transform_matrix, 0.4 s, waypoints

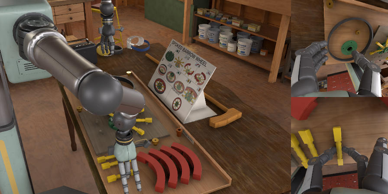R 275 -365 790, -6 0 -100, -1 -100 0, 12, tips 0 -17 145, 23 96 135, 0 13 146, -23 94 137. L 476 409 958, -7 -23 -97, 6 -97 23, 64, tips 0 42 145, 23 -39 147, 0 -39 147, -23 -39 147. Base. Camera 20 -1168 1587, 34 80 -49, 92 -40 0
right matrix: 0.998 -0.007 -0.055 0.275 -0.007 -1.000 -0.003 -0.365 -0.055 0.004 -0.998 0.790; gripper: 0.012; thumb: 0.000 -0.017 0.145; index: 0.023 0.096 0.135; middle: 0.000 0.013 0.146; ring: -0.023 0.094 0.137
left matrix: 0.996 0.056 -0.073 0.476 0.037 -0.972 -0.231 0.409 -0.084 0.228 -0.970 0.958; gripper: 0.064; thumb: 0.000 0.042 0.145; index: 0.023 -0.039 0.147; middle: 0.000 -0.039 0.147; ring: -0.023 -0.039 0.147
base: 0.000 0.000 0.000

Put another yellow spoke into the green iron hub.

right matrix: 0.998 -0.007 -0.056 0.275 -0.007 -1.000 -0.005 -0.366 -0.056 0.006 -0.998 0.799; gripper: 0.000; thumb: 0.000 -0.012 0.143; index: 0.023 0.095 0.135; middle: 0.000 0.008 0.145; ring: -0.023 0.095 0.136
left matrix: 0.996 0.056 -0.073 0.476 0.037 -0.972 -0.232 0.409 -0.084 0.228 -0.970 0.958
